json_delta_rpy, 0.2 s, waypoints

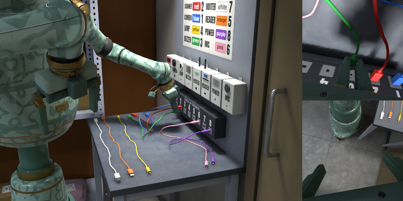R 358 -232 1165, -24 26 -93, 39 91 16, 110. L 322 577 911, 27 24 -93, -64 77 1, 11. Base. Camera 766 -740 1394, -38 88 -30, 92 39 -2

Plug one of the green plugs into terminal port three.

{"right": {"position": {"x": 0.2, "y": 0.2, "z": 0.0}, "rotation": {"roll": -0.1, "pitch": -0.1, "yaw": 0.0}}, "left": {"position": {"x": -0.3, "y": 4.5, "z": -0.4}, "rotation": {"roll": 0.1, "pitch": -0.5, "yaw": 0.5}, "grip": 0.00}, "base": {"forward": 0.1, "left": 0.1, "turn_left": 0.0}}
